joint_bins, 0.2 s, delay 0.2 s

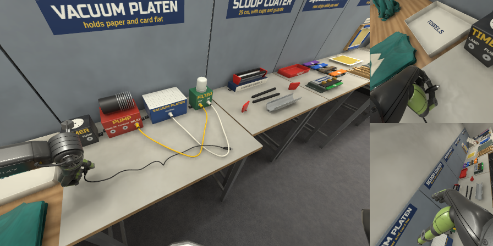R joints 110 52 -55 116 -128 91 -42, 496 -206 1432, 81 56 -19, 57 -82 -2, 96, tips 15 -12 123, 21 106 124, 4 106 125, -13 107 122, -28 104 102. L joints 94 61 -115 117 -116 85 -9, 426 326 880, 31 -24 -92, 20 -93 31, 1, tips 18 -34 106, 19 -55 108, 7 -45 62, -10 -44 55, -22 -43 50. Torso joints 430. Base. Camera 100 -4 1404, 72 -10 -69, -13 -99 0

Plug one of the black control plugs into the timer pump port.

129 126 128 128 128 130 129 255 128 128 128 128 128 128 128 128 128 128 128 128 128 128 128 128 130 128 128 127 127 127 1 128 128 128 128 128 128 128 128 128 128 128 128 128 128 128 128 128 128 128
